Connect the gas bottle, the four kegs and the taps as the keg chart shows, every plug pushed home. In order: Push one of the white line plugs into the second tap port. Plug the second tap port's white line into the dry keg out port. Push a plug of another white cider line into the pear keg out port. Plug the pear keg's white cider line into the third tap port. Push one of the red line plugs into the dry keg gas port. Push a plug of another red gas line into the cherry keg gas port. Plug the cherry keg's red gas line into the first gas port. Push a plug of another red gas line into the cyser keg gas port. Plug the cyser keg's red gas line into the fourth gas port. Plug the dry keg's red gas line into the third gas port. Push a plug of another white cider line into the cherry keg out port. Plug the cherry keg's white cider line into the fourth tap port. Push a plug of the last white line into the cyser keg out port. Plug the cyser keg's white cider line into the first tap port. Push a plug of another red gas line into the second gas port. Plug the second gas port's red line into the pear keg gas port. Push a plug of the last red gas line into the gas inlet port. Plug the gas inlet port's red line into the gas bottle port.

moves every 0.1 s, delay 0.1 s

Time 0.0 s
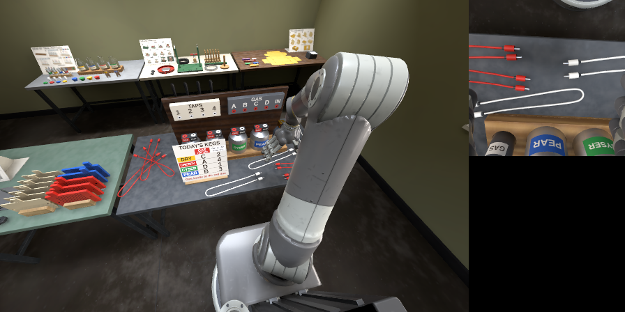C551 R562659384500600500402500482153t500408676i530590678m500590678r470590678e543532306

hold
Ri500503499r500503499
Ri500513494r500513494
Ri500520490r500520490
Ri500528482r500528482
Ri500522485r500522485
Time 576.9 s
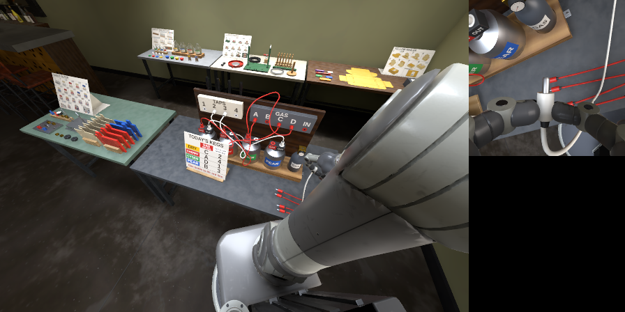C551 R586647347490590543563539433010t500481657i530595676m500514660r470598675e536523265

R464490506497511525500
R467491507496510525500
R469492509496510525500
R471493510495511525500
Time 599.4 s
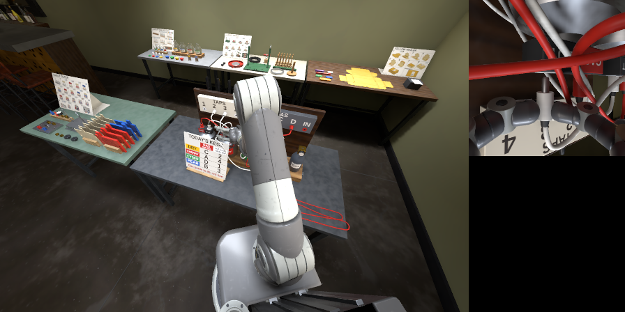C551 R495664438467535588406497466010t500481658i530594677m500514660r470594676e512552333

R500507500
R500507500
R500508500499500499500
R501507500
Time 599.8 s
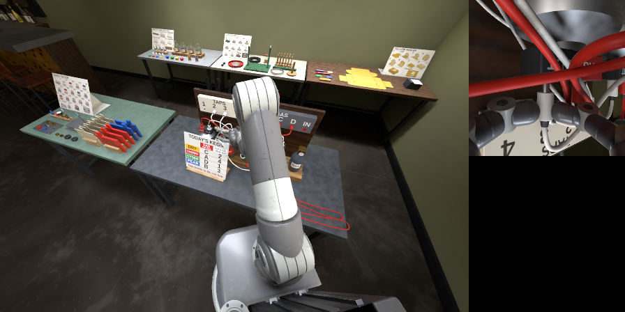C551 R495666438467535588406497466010t500481658i530594677m500514660r470594676e511554334

hold
R501505500
hold
hold
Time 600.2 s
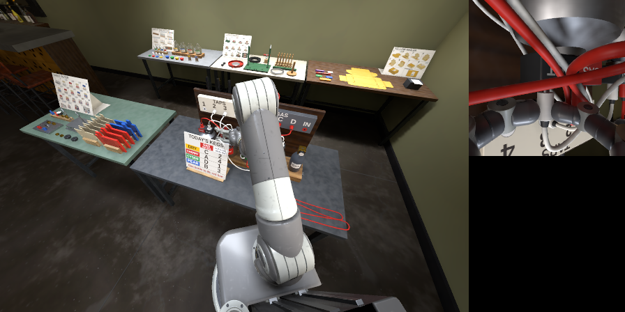C551 R495667438467535588406497466010t500481658i530594677m500514660r470594676e511554335

R501506500
R501508500
R501510500
R501512500e494508505
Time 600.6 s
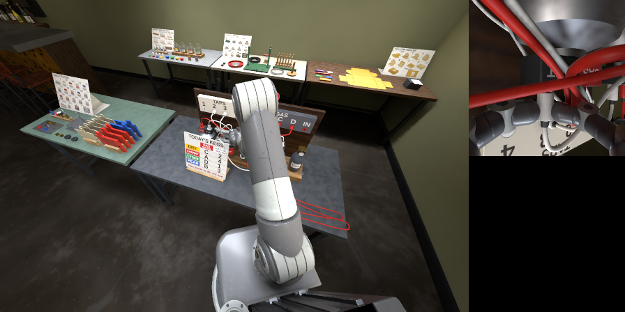C551 R495668438467535588406497466010t500481658i530594677m500514660r470594676e511555335

R501513500
R501514499
R501512500
hold
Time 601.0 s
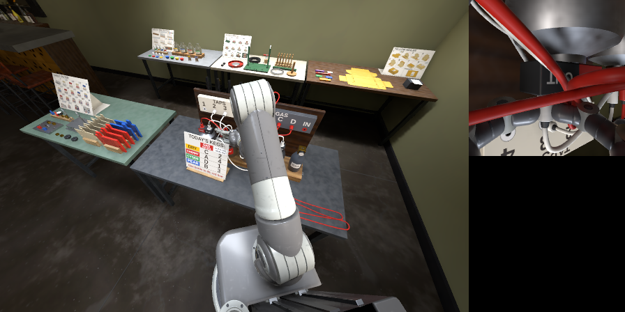C551 R495669438467534588406497466010t500481658i530594677m500514660r470594676e510556336

R501506500
R501502500
R501501500
hold
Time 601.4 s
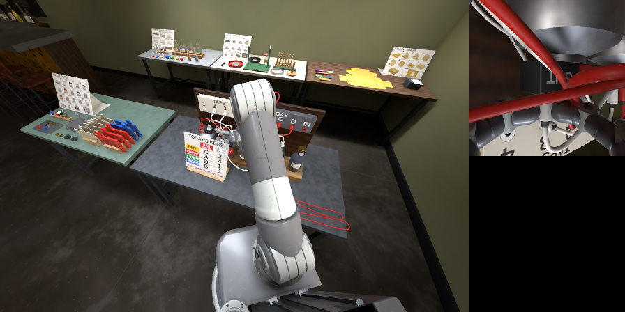C551 R495669438467535587406497466010t500481658i530594677m500514660r470594676e510555335

hold
R501500500t500513493i500503498m500479487r500503499
R501498501t500505496i500515492m500491493r500515493
Rt500496499i500522487m500505498r500524486
R500497501t500492500i500525483m500510500r500521487
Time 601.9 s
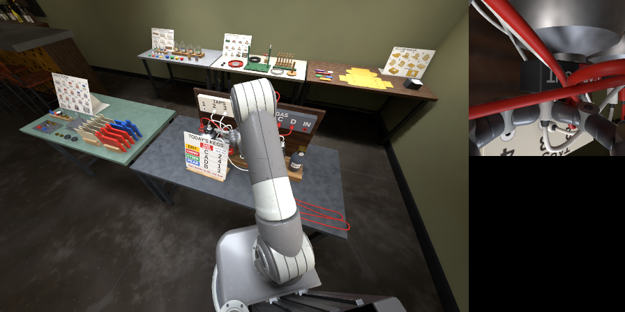C551 R495669438467536587406497466011t500480658i530602673m500515660r470603672e510555335

R500497500t500492501i500521484m500511501r500516489
R500498500t500494501i500516487m500511502r500510492
R497492500t500498500i500507495m500509501
R495484500i500501500m500507501
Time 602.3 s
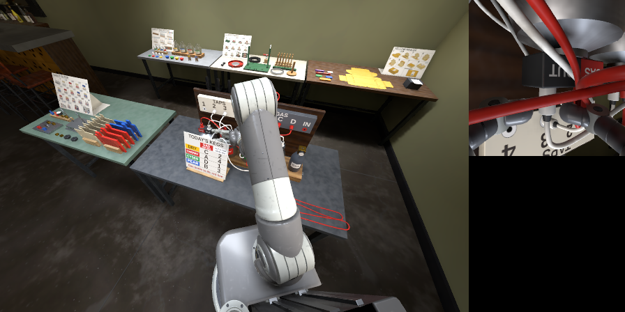C551 R495667438467536587406497466028t500473658i530627655m500524659r470623659e510554334

R493478496i500497503
R493474492m500504502
R493469484m500502502
R494465474m500498501
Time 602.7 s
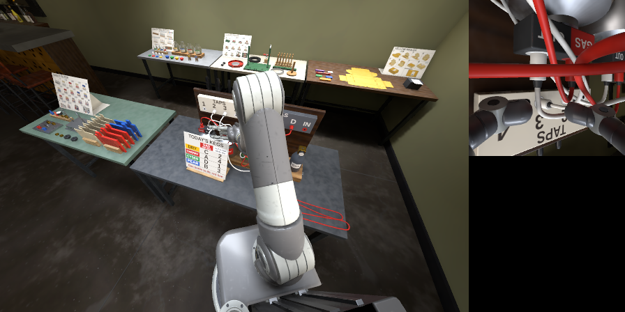C551 R493657435467536587406498466033t500473657i530625657m500529660r470624657e511548327

R498465466m500496500
R503466462m500496499
R507470459
R512473458
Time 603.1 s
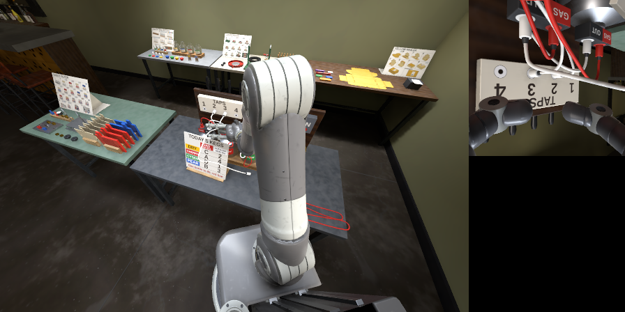C551 R492642420467535588406498466030t500473658i530624658m500526660r470624657e515535310

R520478459
R527481461
R529486468
R519493483
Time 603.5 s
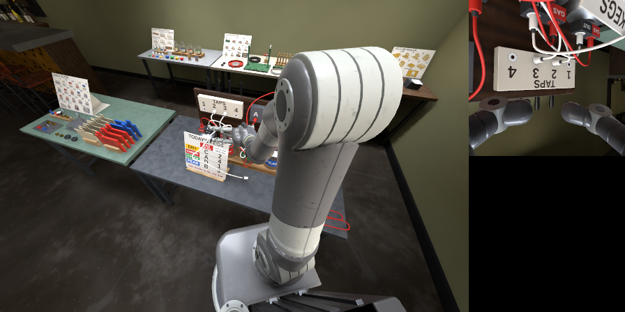C551 R501632402467535588406498466029t500473658i530625657m500525660r470625657e524526289

hold
hold
hold
hold
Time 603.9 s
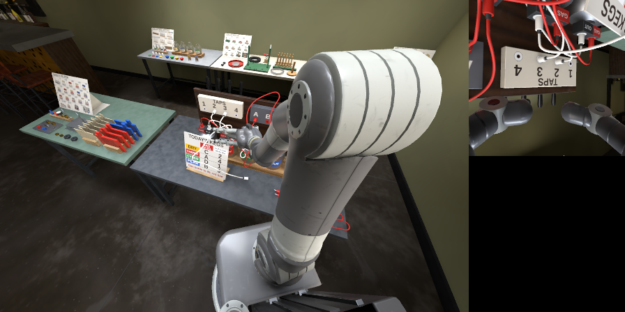C551 R505632400467536587406498466029t500473658i530625657m500525660r470625657e527525284

R501500500
hold
hold
hold
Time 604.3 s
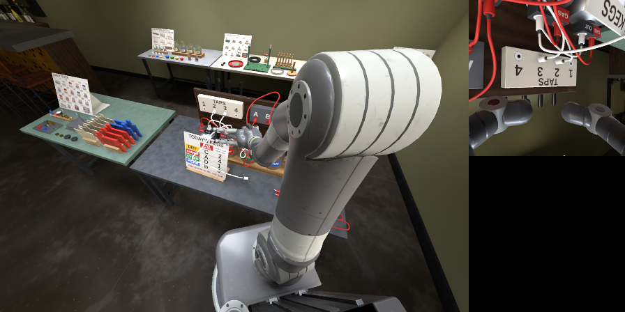C551 R505632400467536587406498466029t500473658i530625657m500525660r470625657e527525284

hold
hold
hold
hold
R503497497499497498500
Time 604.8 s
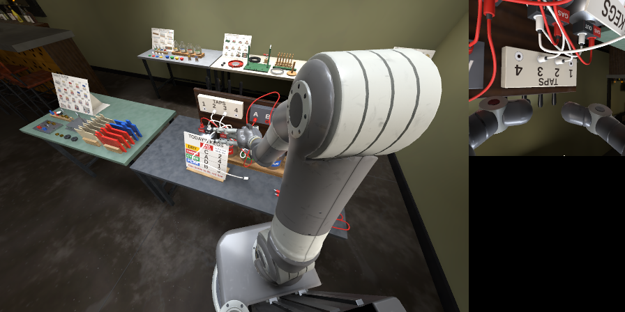C551 R505632400467536587406498466029t500473658i530625657m500525660r470625657e527525284

R506494494499494496500
R509493496499491494500
R509495502498489492500
R509497508498487490500
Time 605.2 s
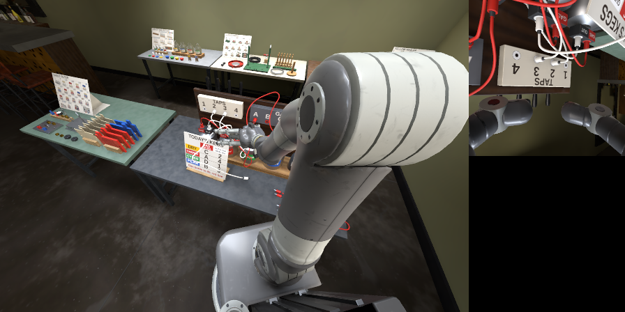C551 R507629398461539583410504456029t500473658i530625657m500525660r470625657e530524280

R510499510498486489500
R509501511498484488500
R508504512499482486500
R508510511498481485500
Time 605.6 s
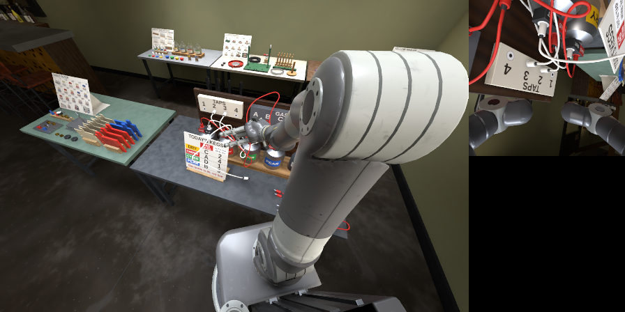C551 R511629402451549572425517437029t500473658i530625657m500525660r470625657e530525286

R507517507497480484500
R506527499494479483500
R503537491490480482500
R501544483487483482500
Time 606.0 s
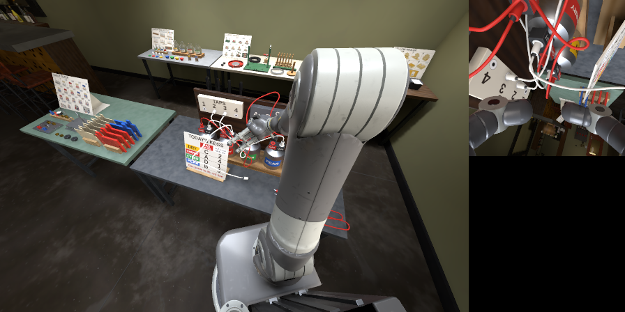C551 R514637404446564555450527418029t500473658i530625657m500525660r470625657e530527295

R498547478487486483500
R497548476487490483500
R497549476487492482500
R496550478488493482500
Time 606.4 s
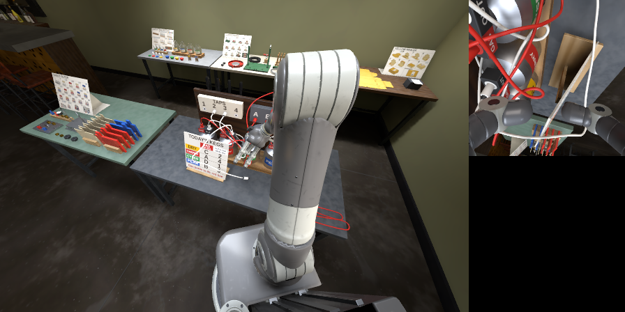C551 R513661393459587526477518404029t500473658i530625657m500525660r470625657e523533307

R496551480488494481500
R496552484489495480500e457523526
R496554489491495480500e450530528
R497555494493495480500
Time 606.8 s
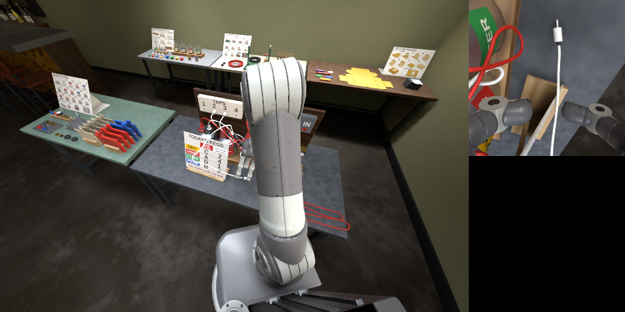C551 R513684385483598507490506401029t500473658i530625657m500525660r470625657e507542319

R499554499495494480500
R501549501497493483500
R501542502499494488500
R502531502500496493500
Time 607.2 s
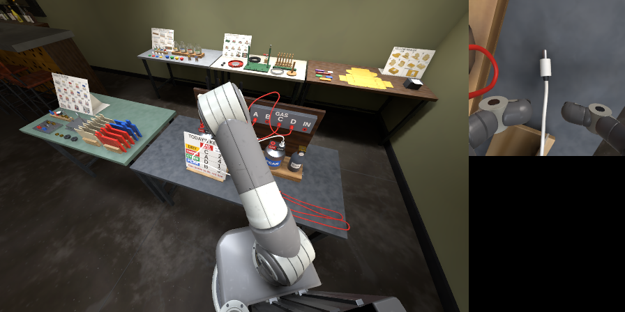C551 R513704384507600500500500400029t500473658i530625657m500525660r470625657e491556327

R502521501
R501510500501500500500
R501503500
hold
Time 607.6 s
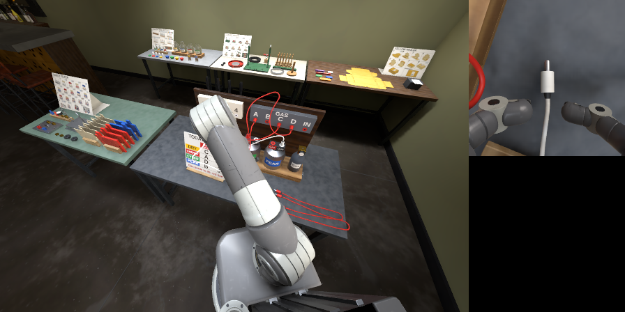C551 R514714385513599500503499400029t500473658i530625657m500525660r470625657e486565331

hold
R502505500500499503500
R504511499500497506500
R505513499499497507500
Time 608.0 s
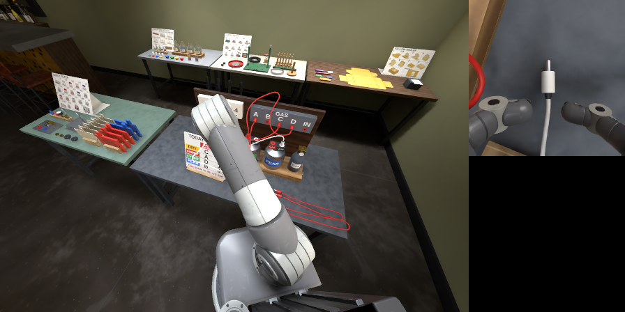C551 R515715385511599500504500400029t500473658i530625657m500525660r470625657e488564333

R504512499500497507500
R503512499500498506500
R504511499500499504500
R504511500
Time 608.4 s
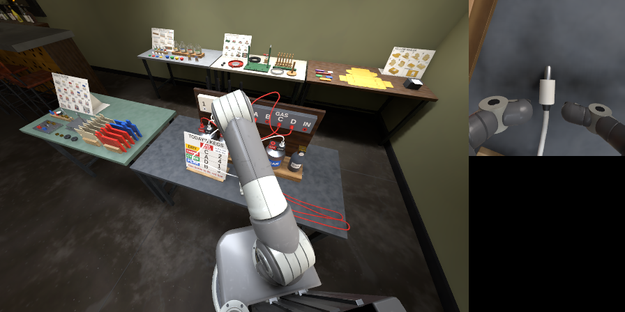C551 R516722384501600500508500400029t500473658i530625657m500525660r470625657e500566340

R503511500
R501508500
R501504500
hold
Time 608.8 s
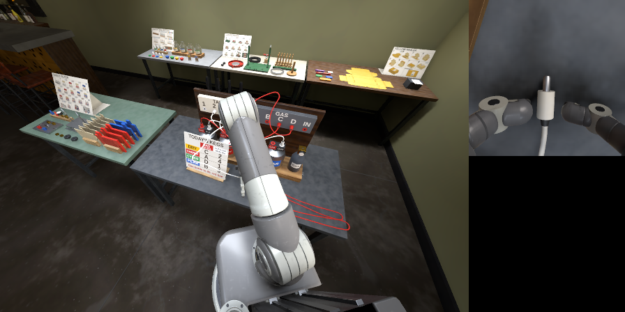C551 R517725384500600500508500400029t500473658i530625657m500525660r470625657e502568342

hold
Rt500503500m500496500
R500500500m500495500
Rt500504500m500495500
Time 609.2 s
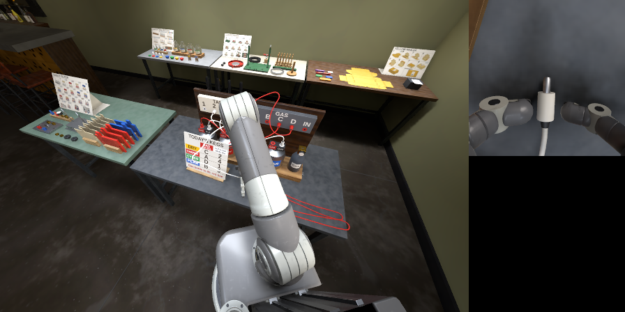C551 R517726384500600500508500400025t500475658i530625657m500522660r470625657e502568343

Rt500503500m500495500
Rt500503500m500495500
Rt500503500m500495500
Rt500504500m500495500
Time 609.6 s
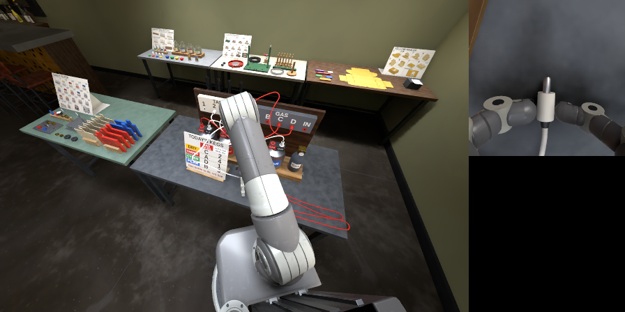C551 R517726384500600500508500400017t500477658i530625657m500518660r470625657e502568343

Rt500499500m500499500
Rt500505497i500498501m500491495r500497503
Rt500511494i500495504m500482490r500493506
Rt500515491i500492506m500477485
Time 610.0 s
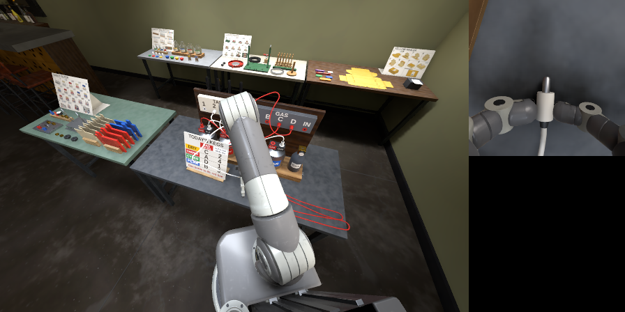C551 R517726384500600500508500400013t500479658i530623659m500515660r470624658e502568343

Rt500515492i500492506m500478486r500492506
Ri500492506m500478487r500492506
Ri500492505r500492506
Ri500492505r500492505
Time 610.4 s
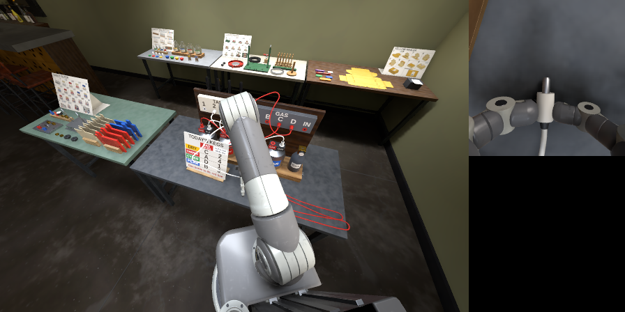C551 R517726384500600500508500400011t500480657i530614665m500514659r470614666e502568343

Ri500492505r500492505
Ri500492505r500492505
Ri500492505r500492505
Ri500492505r500492505
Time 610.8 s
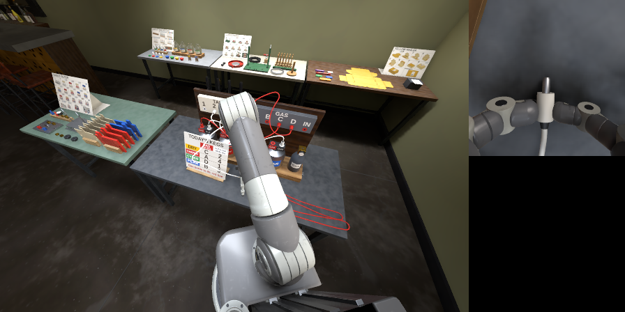C551 R517725384500600499508499400011t500480657i530608669m500514659r470609669e502568343

R499500501i500492505r500492505
R499498501
R499492501i500492505r500493504
R500485501i500492504e504487492
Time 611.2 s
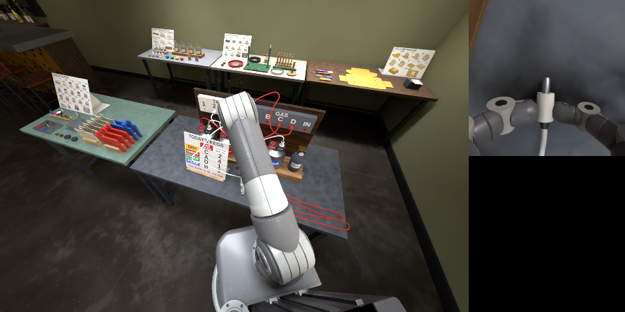C551 R517724384500600499508499400011t500480657i530603672m500514659r470604672e501568342

R500479500
R500477500r500497501
R500479499i500498501
R500483500
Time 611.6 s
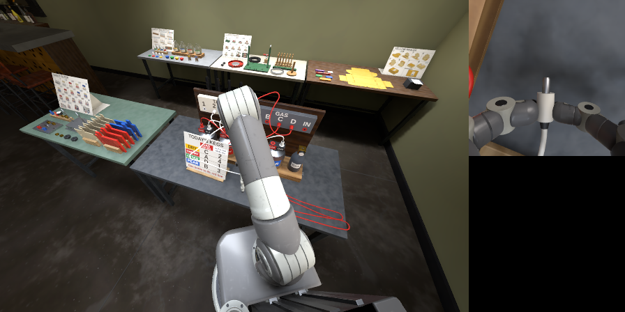C551 R517715384500600500508500400011t500480657i530596676m500514659r470599675e502561338

R500490500r500496501
hold
R500500500
hold
R500498499
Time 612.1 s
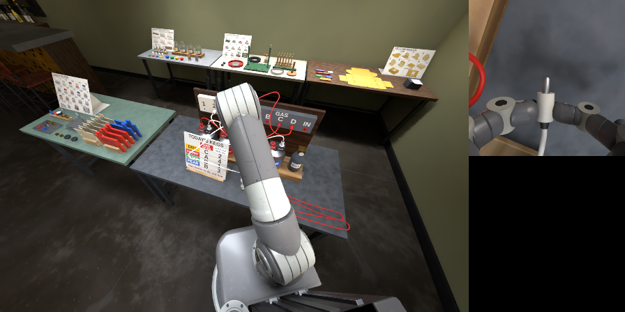C551 R517712384500600500508500400011t500480657i530595676m500514659r470594676e501558335

R500490495
R498480490500502501500
R495466485499507504500
R493455484499512507500
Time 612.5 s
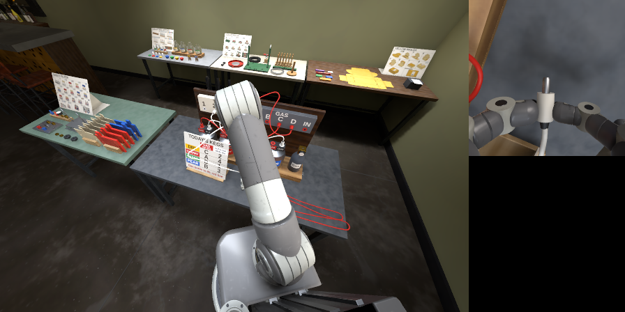C551 R516705381499600500506500400011t500480657i530595677m500514659r470594676e502551328

R490450490499514510500
R487450497499514513500
R487451507500515516500
R489452514502517518500
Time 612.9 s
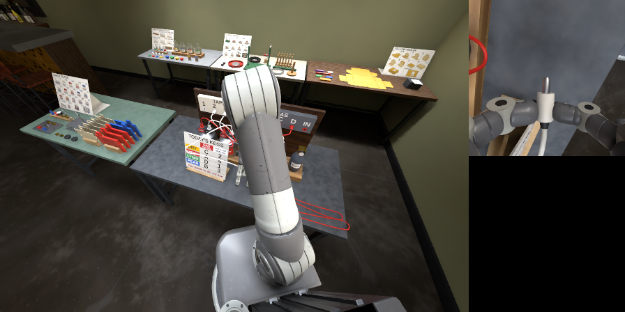C551 R512686378485599502488500401011t500480657i530595677m500514659r470594676e508541317

R494455519504517519500
R500459521506517520500
R507463523508517520500
R514466523509516519500
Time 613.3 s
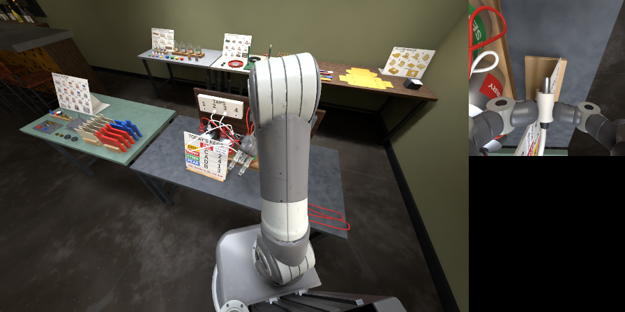C551 R508666385461591515463499407011t500480657i530595677m500514659r470594676e519533308

R519469523510516518500
R522471523511517517500
R524475524512518516500
R525478524512519515500
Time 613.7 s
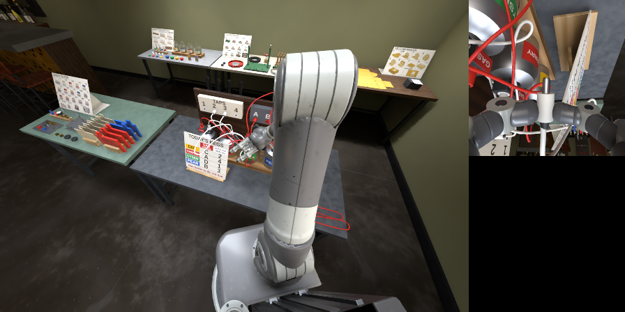C551 R516652396446574539441499420011t500480657i530595677m500514659r470594676e527531304

R524482525512520513500
R522486525512521511500
R519492525512521508500
R516498524511520506500
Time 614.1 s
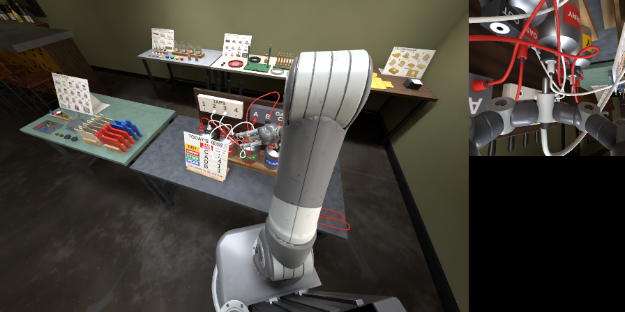C551 R526643407449554567420498440011t500480657i530595677m500514659r470594676e531531304

R512507523510519505500
R509515523509518503500
R504524522507516501500
R501529521506514500500
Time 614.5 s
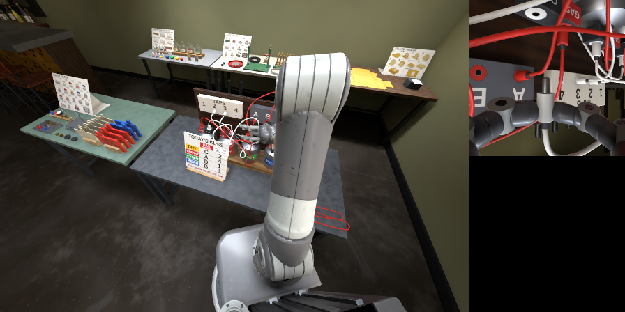C551 R532645418467540586406498465011t500480657i530595677m500514659r470594676e528535312

R499527515504509500500
R499521509502504500500
R498511504
hold
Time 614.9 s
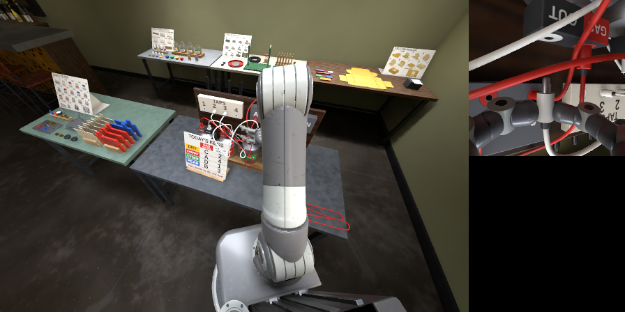C551 R533655425479534592403499478011t500480657i530595677m500515659r470594676e523543325

hold
hold
hold
hold
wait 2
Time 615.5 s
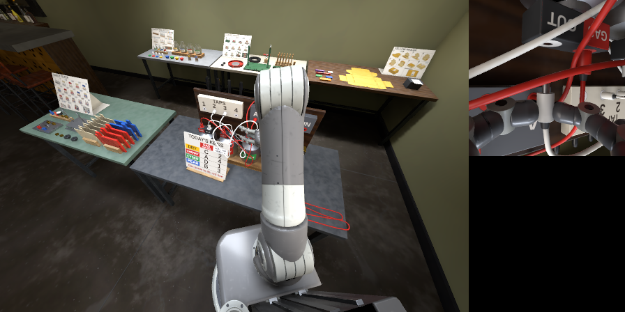C551 R533656426479534592402500478011t500480657i530595677m500515659r470594676e523544326

hold
hold
hold
hold
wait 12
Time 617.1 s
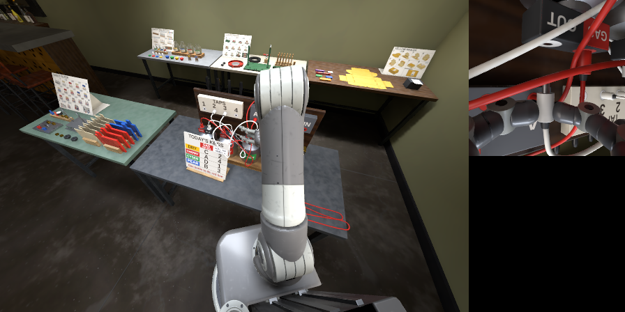C551 R533656426479534592402500478011t500480657i530595677m500515660r470594676e523544326

hold
hold
hold
hold
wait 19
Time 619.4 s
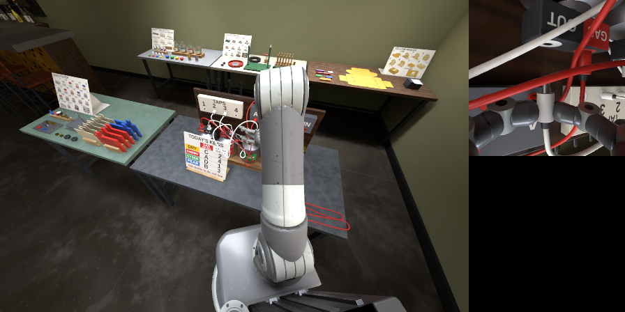C551 R533656426479534592402500478011t500481657i530595677m500515660r470594676e523544326

hold
hold
hold
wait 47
R501506500499501501500
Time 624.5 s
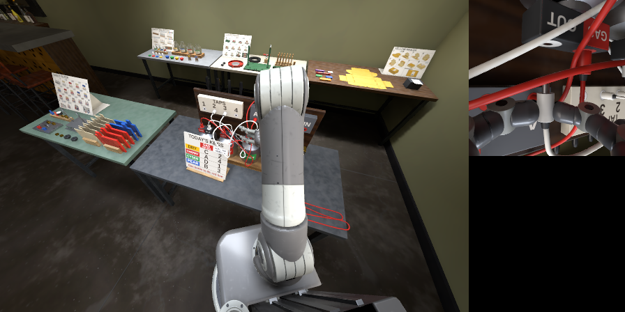C551 R533656426479534592402500478011t500481657i530595677m500515660r470594676e523544326

R501513500
R500516500499501501500
R500515500
R500511499
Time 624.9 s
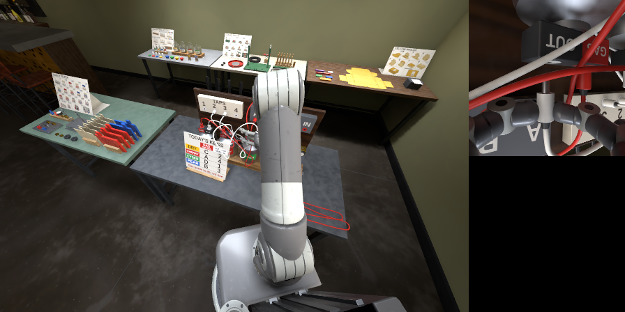C551 R533662426480535591402498479011t500481657i530595677m500515660r470594676e522548330

R500508499
R500506499
R500506500
R500506500
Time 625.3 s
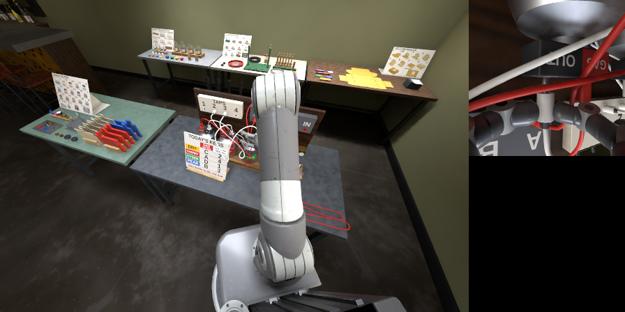C551 R533665426480535591402498479011t500481657i530595677m500515660r470594676e522550332

R499507499
R500507499
R500506500
hold
